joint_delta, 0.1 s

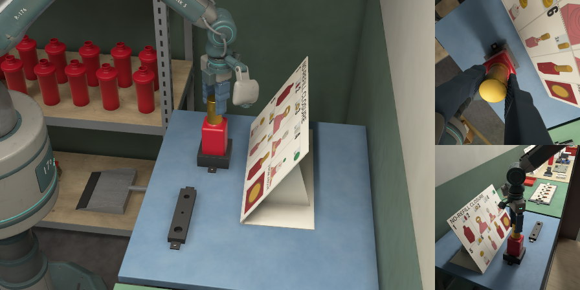R joints -10 42 90 0 48 154, 632 110 990, 0 0 -100, 59 -80 0, 39. Torso joints 262. Base. Camera 634 -1204 1955, -1 77 -64, 100 1 0

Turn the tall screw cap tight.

R500500500499500501511 B500500500
